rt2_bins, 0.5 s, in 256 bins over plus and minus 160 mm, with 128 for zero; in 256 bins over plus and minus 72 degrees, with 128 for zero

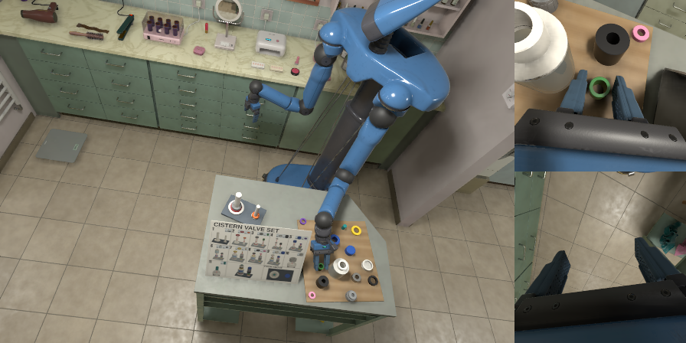R 335 -389 837, 0 0 -100, 0 100 0, 94. L 518 583 886, 27 65 -71, 92 -38 0, 38. Base. Camera 1170 714 2287, -38 -41 -83, -86 49 15

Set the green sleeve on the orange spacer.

0 128 128 128 128 128 128 0 128 128 127 128 128 128 255 128 128 128
